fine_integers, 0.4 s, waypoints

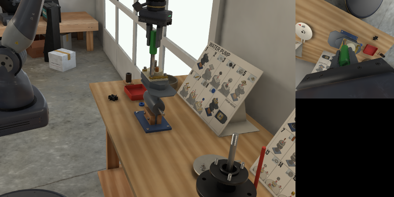R 531 -206 353, -1 0 -100, -47 89 1, 25. Base. Camera -101 -1210 700, 47 77 -43, 86 -51 4
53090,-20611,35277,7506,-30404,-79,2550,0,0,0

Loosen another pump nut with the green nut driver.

53109,-20617,35257,5769,-30775,-91,0,10,-16,0
